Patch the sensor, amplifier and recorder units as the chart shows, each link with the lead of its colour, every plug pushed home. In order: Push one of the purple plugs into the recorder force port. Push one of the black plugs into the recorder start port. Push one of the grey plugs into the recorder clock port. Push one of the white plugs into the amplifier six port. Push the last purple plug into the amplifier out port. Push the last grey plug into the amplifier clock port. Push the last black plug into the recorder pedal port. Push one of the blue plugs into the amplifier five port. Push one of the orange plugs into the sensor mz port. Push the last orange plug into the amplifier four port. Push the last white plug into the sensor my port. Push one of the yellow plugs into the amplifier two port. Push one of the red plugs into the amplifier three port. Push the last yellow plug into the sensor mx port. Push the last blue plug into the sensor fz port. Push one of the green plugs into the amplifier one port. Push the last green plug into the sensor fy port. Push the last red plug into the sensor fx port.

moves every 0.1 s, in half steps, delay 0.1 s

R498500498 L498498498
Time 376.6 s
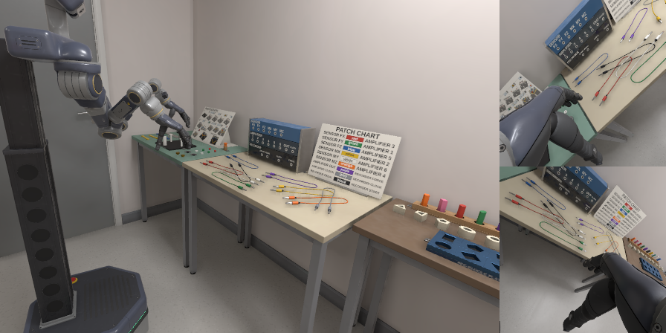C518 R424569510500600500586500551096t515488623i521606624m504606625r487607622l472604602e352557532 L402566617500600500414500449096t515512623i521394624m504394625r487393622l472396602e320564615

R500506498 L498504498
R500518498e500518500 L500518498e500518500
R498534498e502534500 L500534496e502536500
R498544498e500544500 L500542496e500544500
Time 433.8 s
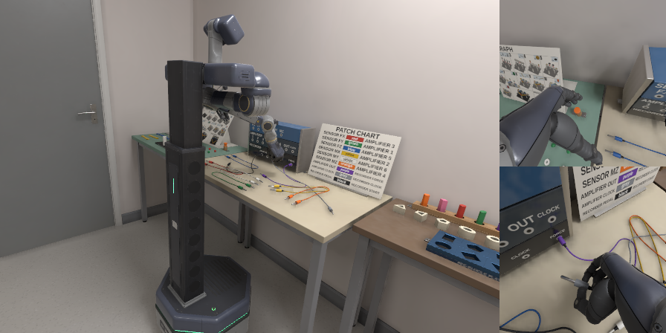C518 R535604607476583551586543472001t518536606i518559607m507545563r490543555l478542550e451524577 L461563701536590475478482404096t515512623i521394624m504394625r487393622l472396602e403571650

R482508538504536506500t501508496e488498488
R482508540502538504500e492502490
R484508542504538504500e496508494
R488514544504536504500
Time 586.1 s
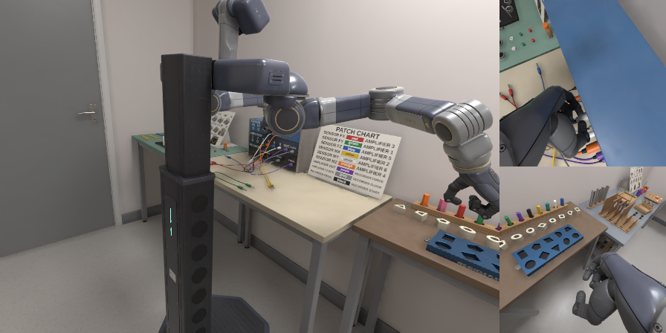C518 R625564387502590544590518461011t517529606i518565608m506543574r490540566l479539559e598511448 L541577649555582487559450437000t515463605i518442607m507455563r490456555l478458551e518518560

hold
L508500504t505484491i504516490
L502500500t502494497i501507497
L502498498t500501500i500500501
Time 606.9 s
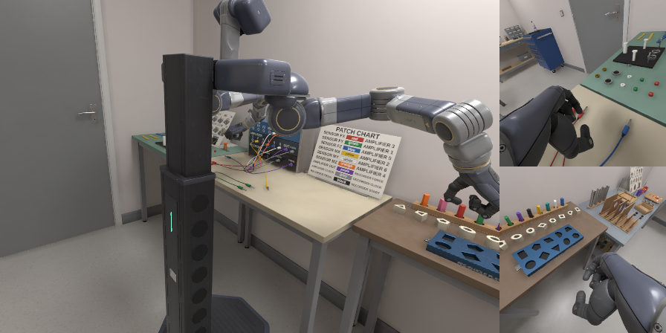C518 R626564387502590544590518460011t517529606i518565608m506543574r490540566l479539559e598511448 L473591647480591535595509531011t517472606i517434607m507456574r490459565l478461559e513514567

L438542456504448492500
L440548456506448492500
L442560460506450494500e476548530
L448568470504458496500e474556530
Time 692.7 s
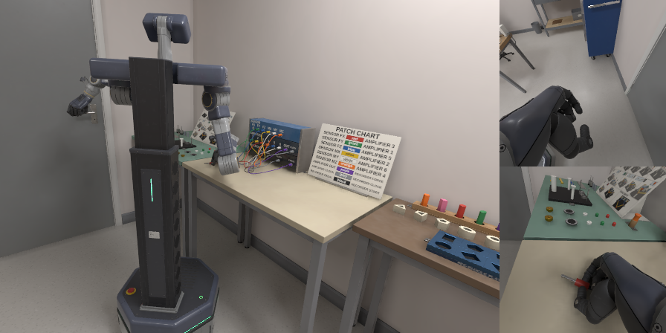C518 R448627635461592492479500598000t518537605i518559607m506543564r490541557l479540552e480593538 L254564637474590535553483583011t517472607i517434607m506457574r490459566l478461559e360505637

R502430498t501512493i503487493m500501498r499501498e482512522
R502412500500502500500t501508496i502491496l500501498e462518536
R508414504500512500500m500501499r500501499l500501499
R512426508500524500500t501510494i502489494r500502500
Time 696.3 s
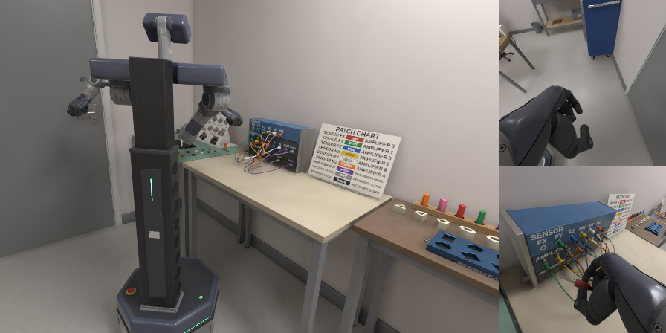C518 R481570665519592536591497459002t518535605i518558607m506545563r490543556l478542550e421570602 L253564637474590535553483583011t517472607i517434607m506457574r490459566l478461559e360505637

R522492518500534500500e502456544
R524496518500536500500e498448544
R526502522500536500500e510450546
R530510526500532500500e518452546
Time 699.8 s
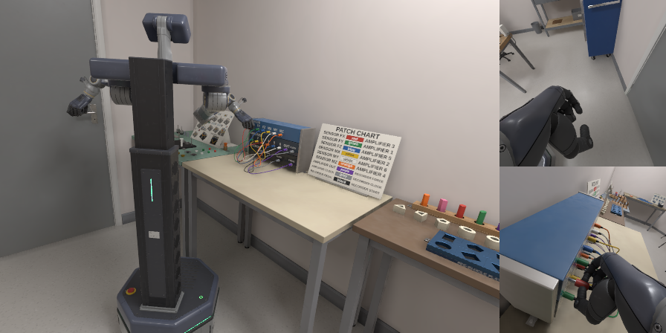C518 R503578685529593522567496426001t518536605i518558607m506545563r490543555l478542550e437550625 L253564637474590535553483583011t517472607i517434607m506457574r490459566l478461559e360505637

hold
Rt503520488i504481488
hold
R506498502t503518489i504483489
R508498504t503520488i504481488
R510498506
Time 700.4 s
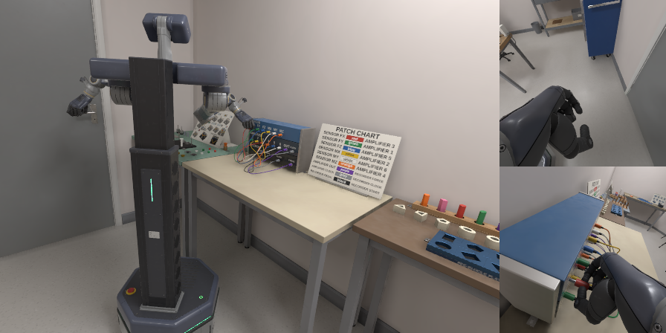C518 R504578685529593522567496426001t518536605i518558607m506545563r490543555l478542550e438550625 L253564637474590536553483583011t517472607i517434607m506457574r490459566l478461559e360505637

R514500506
R516500508
R518500512
R520500514
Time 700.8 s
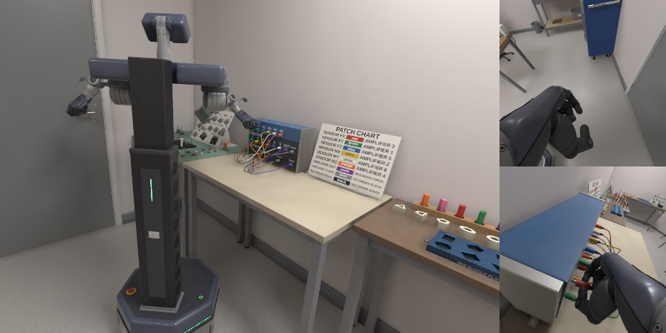C518 R505578686529593522567496426000t517537605i518559607m506545563r490543555l478542550e439549626 L253564637474590536553482583011t517472607i517434607m506457574r490459566l478461559e360505637

R520500514
R520500512
R516500510
R516500510
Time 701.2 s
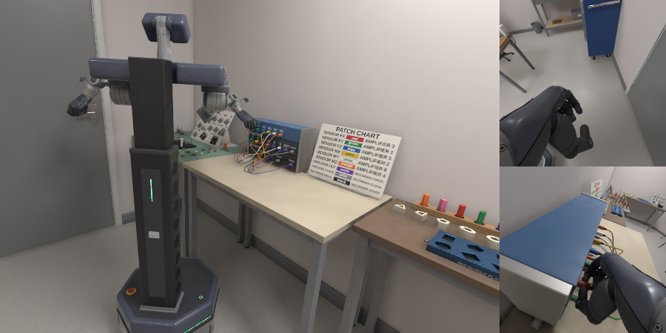C518 R506578687529593521566496425000t516537605i518559607m506545563r490543555l478542550e442548627 L253564637474590536553482583011t517472607i517434607m506457574r490459566l478461559e360505637

hold
hold
hold
R510500504t503512494i503487493
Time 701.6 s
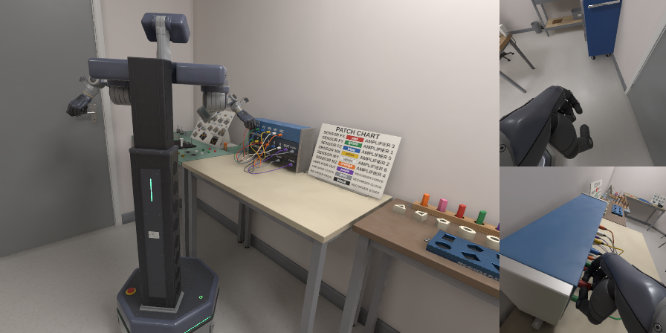C518 R507578688529593522566496425000t515537605i518559607m506545563r490543555l478542550e442547627 L253564637474590536553483583011t517472607i517434607m506457574r490459566l478461559e360505637

R506500498t501502499i501497499
R504498498t500499500i500501500
R502494498t500498500i497502499
R492474490t500497501i499503499
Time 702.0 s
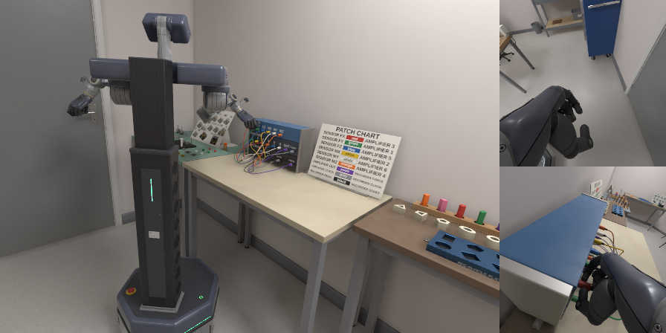C518 R507578688530593522567496426003t515535605i519561608m506545563r490543555l478542550e441548627 L254564638474590535553483583011t517472607i517434607m506457574r490459566l478461559e360505637

R480452478t500495502i499505500m500499502r500499501l500499501
R456442464500496502500t501495501i498504500m500499505r500499502l501497503e452492486
R434444456502492502500m500498507r500499505l500499504e434498474
R414462457506486504500m500499507r500499504l500499503e426512458
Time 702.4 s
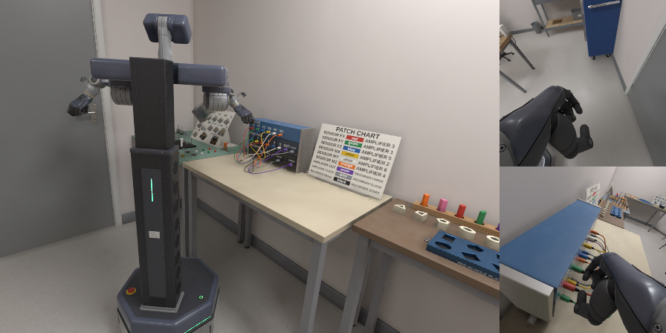C518 R497566681528593524569498428010t516529606i517565608m506544568r490542558l478540553e430547623 L254564637474590535553483583011t517472607i517434607m506457574r490459566l478461559e360505637

R400480459508482506500t501496500i500503500m500500506r500498506l501500506e424522446
R394492463508478506500r500499505e422518438
R394498465508476506500t500496500i499504500r500499505e420504432
R394500463506478508500t500497500i499503500m500500501r500500502l500500502e430504428
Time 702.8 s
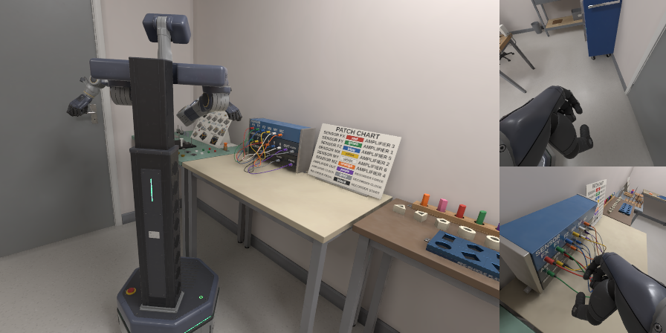C518 R473563674519592534580506441016t517526606i517568608m506544573r490540565l479539559e412551609 L253564637474590535553483583011t517472607i517434607m506457574r490459566l478461559e360505637

R396500463506478510500t500496500i500504500r500500501e440502428
R400500467506478510500t500496500i500503500e450502430
R408502471506478508500t500496500i500504500e460502434
R426502474506482506500t499496500i499504500e464488442
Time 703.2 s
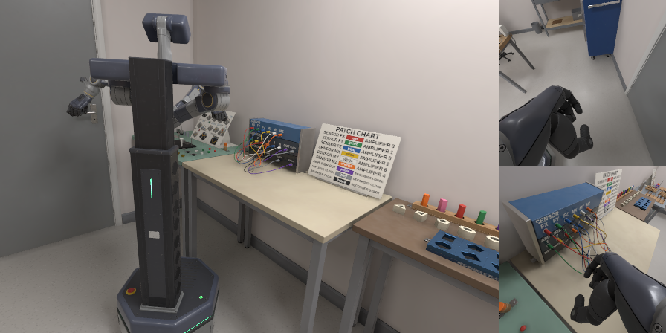C518 R450564667506591541589514456022t517521606i517573608m506543574r490540566l479539560e400552592 L253564637474590535553483583011t517472607i517434607m506457574r490459566l478461559e360505637

R444500480504488506500e470482454
R470500488
R492500496500498502500
hold
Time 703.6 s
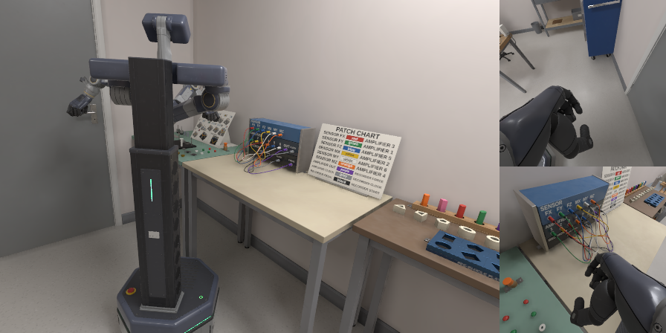C518 R442564664502590543591517461027t516518606i516576608m506543574r490540566l479539560e396550586 L253564637474590535553483583011t517472607i517434607m506457574r490459566l478461559e360505637

hold
hold
hold
R502498496
hold
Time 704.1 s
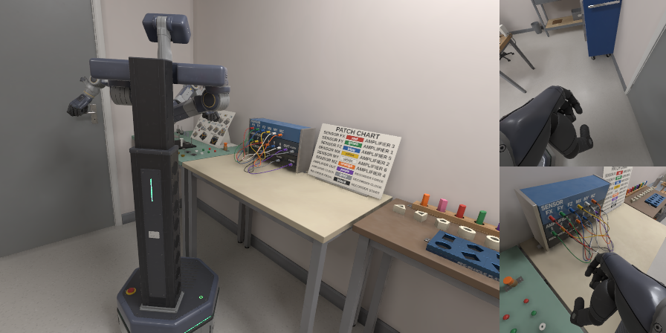C518 R442564664501590543591517461027t516518606i516576608m506543574r490540566l479539560e396550586 L253564637474590535553483583011t517472607i517434607m506457574r490459566l478461559e360505637

hold
hold
hold
hold
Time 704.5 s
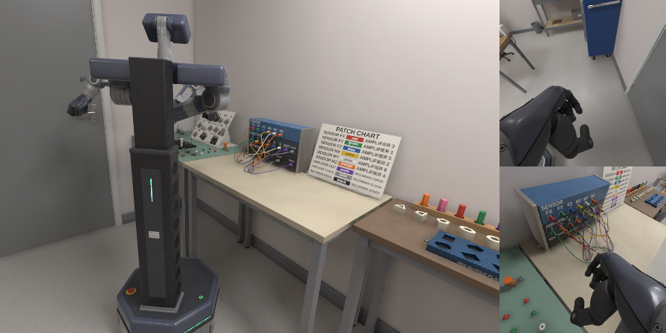C518 R442564664501590543591517461027t516518606i516576608m506543574r490540566l479539560e396550586 L253564637474590535553483583011t517472607i517434607m506457574r490459566l478461559e360505637

hold
hold
hold
hold
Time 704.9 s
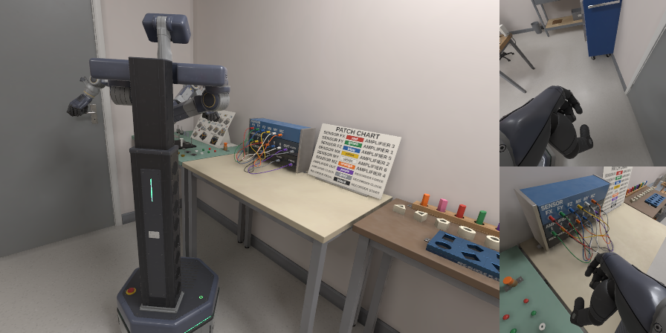C518 R442564664501590543591517461027t516518606i516576608m506543574r490540566l479539560e396550586 L253564637474590535553483583011t517472607i517434607m506457574r490459566l478461559e360505637

done
